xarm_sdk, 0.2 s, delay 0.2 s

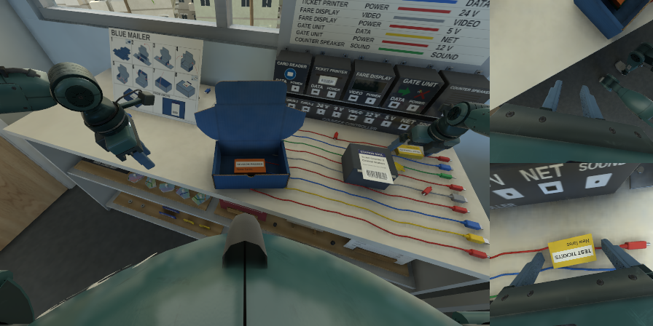R 577 -576 767, 33 -7 -94, -20 -98 1, 109. L 432 249 891, 13 -13 -98, -87 -49 -5, 36. Base. Head 0 50. Camera 106 0 1258, 64 0 -77, 0 -100 0
right.set_servo_cartesian([577.2, -575.8, 767.1, 179.5, -19.6, -11.4])
right.set_gripper_position(842)
left.set_servo_cartesian([432.1, 248.5, 890.7, -176.8, -10.2, -60.9])
left.set_gripper_position(277)
base.move(0.0, 0.0, 0.0)
head.move(0.0, 49.9)

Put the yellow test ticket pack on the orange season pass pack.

right.set_servo_cartesian([577.5, -575.4, 767.1, 179.6, -20.2, -11.5])
right.set_gripper_position(548)
left.set_servo_cartesian([432.1, 248.6, 890.6, -176.9, -10.2, -60.9])
base.move(0.0, 0.1, 0.0)
